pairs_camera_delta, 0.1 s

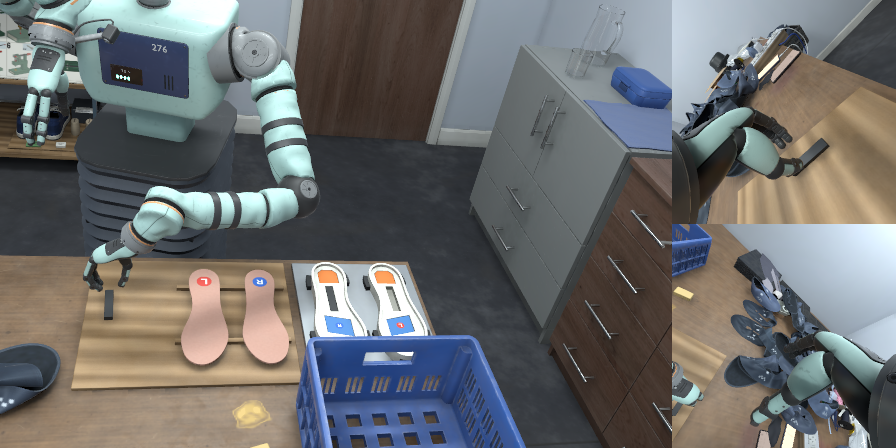R -444 -156 1043, -16 80 58, -10 57 -81, 81, tips 13 -10 103, 18 89 104, 3 90 105. L -428 111 1269, -16 79 59, 96 -2 28, 26, tips 13 -20 105, 18 -58 106, 4 -59 106. Base. Camera 961, 16 -80 -58

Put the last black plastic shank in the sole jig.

R: position x=+0 y=+0 z=+0 rotation rx=+0.1 ry=+0.0 rz=+0.0 | L: position x=-7 y=+14 z=+8 rotation rx=-0.5 ry=-0.1 rz=-0.1 thumb thumb_x=+0 thumb_y=+0 thumb_z=+0 index index_x=+0 index_y=+0 index_z=+0 middle middle_x=+0 middle_y=+1 middle_z=+0 | base forward=+0 left=+0 turn_left=+0.0
